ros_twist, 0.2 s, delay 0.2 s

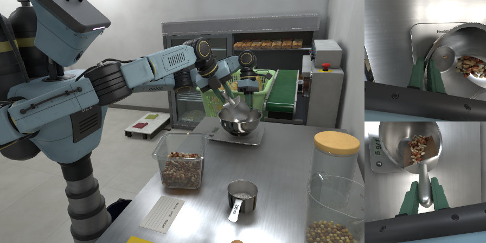R 507 256 210, 36 42 -83, 88 16 46, 22. L 551 460 95, 12 -33 -93, -26 -92 29, 8. Camera 726 -614 498, -38 84 -38, 92 39 -7

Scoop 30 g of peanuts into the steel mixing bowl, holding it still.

right_twist: {linear: {x: 0.005, y: 0.031, z: 0.003}, angular: {x: -0.14, y: -0.38, z: 0.39}}
right_gripper: {position: 0.000}
left_twist: {linear: {x: 0.000, y: 0.000, z: 0.000}, angular: {x: 0.00, y: 0.00, z: 0.00}}
left_gripper: {position: 0.008}
